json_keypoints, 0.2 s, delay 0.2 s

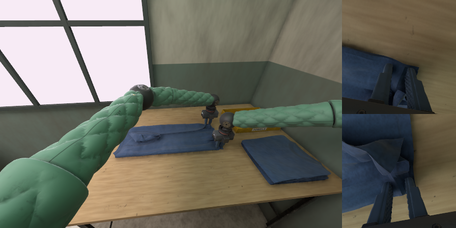R 702 -221 17, 1 0 -100, 23 -97 0, 20. L 913 -171 17, 0 -1 -100, 23 -97 1, 21. Base. Head 8 35. Camera 151 8 633, 81 11 -58, 14 -99 0
{"right": {"points": [701.1, -221.7, 137.0, 697.8, -201.9, 17.0, 707.0, -241.1, 17.1]}, "left": {"points": [913.0, -169.8, 136.7, 917.8, -190.3, 16.9, 908.3, -150.9, 16.6]}, "base": [0.0, 0.0, 0.000], "head": [0.138, 0.610]}

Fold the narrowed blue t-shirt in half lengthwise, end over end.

{"right": {"points": [700.2, -217.0, 133.8, 697.2, -202.0, 13.8, 704.4, -231.4, 13.8]}, "left": {"points": [912.3, -164.5, 133.7, 915.6, -179.7, 13.8, 908.6, -150.7, 13.6]}, "base": [0.1, 0.1, 0.000]}
